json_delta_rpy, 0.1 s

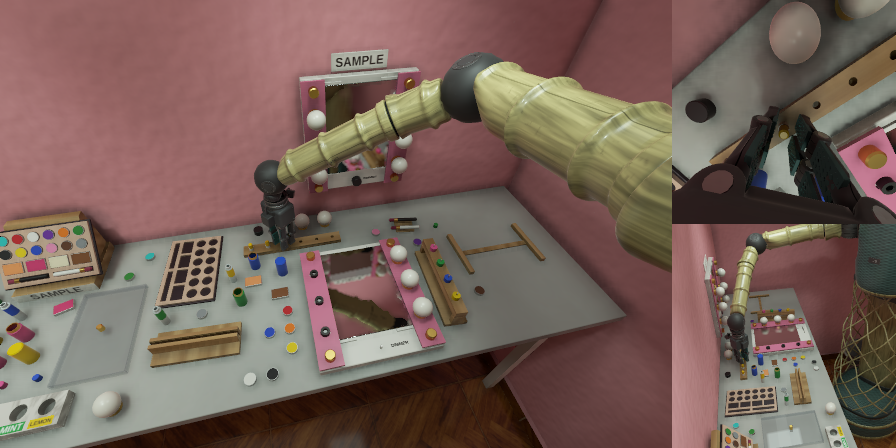R 795 -384 839, -1 0 -100, -100 3 1, 24. Camera 284 7 1541, 43 -55 -72, -79 -61 0

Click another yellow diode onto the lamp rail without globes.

{"arm": {"grip": 0.05}}
